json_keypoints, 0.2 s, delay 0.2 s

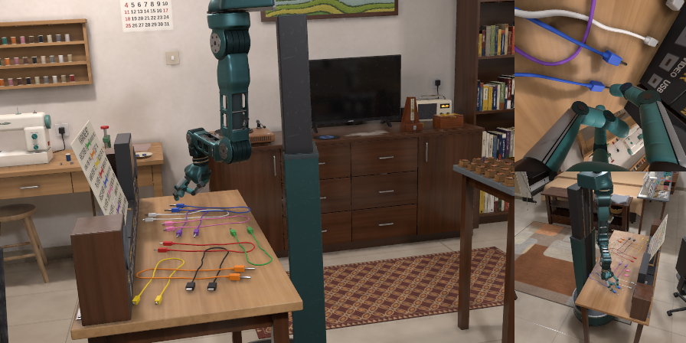R 335 -270 40, 56 -13 -82, 80 -18 58, 37, tips 0 30 106, 22 13 153, -22 13 153. Base. Camera -52 1838 628, 5 -97 -23, -100 -4 -5
{"arm": {"points": [267.6, -255.0, 138.4, 312.1, -264.9, 23.8, 357.8, -275.1, 56.7], "thumb": [0.0, 29.9, 106.3], "index": [22.1, 12.7, 152.6], "middle": [-22.0, 12.7, 152.6]}, "base": [0.0, 0.0, 0.000]}

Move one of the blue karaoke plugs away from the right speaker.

{"arm": {"points": [265.1, -253.4, 127.0, 309.7, -263.6, 12.4, 355.1, -273.8, 45.2], "thumb": [0.0, 29.7, 106.0], "index": [22.6, 12.9, 152.7], "middle": [-22.6, 12.9, 152.7]}, "base": [-0.1, 0.0, 0.000]}
